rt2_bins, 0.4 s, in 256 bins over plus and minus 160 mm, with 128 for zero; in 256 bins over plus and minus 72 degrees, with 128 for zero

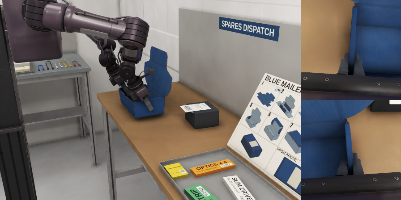R 488 -57 905, 45 -1 -89, 0 -100 1, 9. L 453 183 907, 44 0 -90, -1 -100 0, 9. Base. Camera 32 -1385 1447, 31 89 -34, 94 -34 -3

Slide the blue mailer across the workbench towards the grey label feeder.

0 129 127 128 128 128 128 241 129 127 128 128 128 128 246 128 128 128
